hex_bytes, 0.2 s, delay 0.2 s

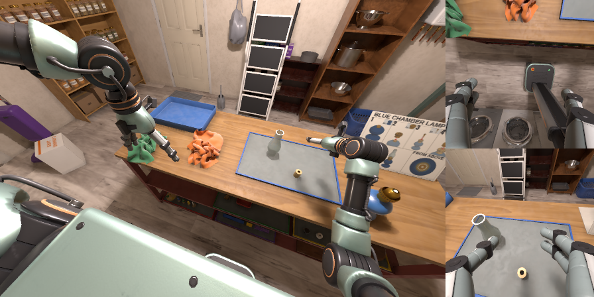R 425 474 455, 8 63 78, 99 4 -13, 65, tips 0 -42 146, 12 40 147, -12 41 147. L -206 333 279, 0 100 0, 94 0 -33, 126, tips 0 75 145, 12 -74 147, -12 -74 147. Base. Camera 738, 0 76 65, 100 0 0

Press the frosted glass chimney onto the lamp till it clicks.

83A6589828D47FE7297A68008008008008008008008008008007FC801800800800000800800800800800800800800800800800800
